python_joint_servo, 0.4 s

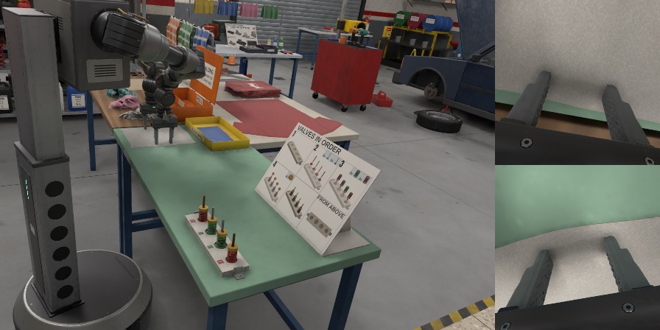R joints 72 -15 -117 70 -64 -9 -78, 420 72 14, 0 0 -100, -97 26 0, 56. L joints 78 31 -123 93 -52 -12 46, 473 266 14, 0 0 -100, -96 26 0, 56. Torso joints 844. Base. Camera -495 -1384 697, 65 64 -41, 73 -67 11
right.servo_j([1.255, -0.263, -2.036, 1.215, -1.115, -0.157, -1.366])
right.gripper.move(0.056)
left.servo_j([1.369, 0.542, -2.142, 1.625, -0.899, -0.208, 0.796])
left.gripper.move(0.056)
torso.move(0.844)
base.move(0.000, 0.000, 0.000)

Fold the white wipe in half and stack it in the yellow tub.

right.servo_j([1.250, -0.266, -2.041, 1.203, -1.109, -0.155, -1.373])
right.gripper.move(0.048)
left.servo_j([1.362, 0.539, -2.143, 1.614, -0.896, -0.208, 0.790])
left.gripper.move(0.047)
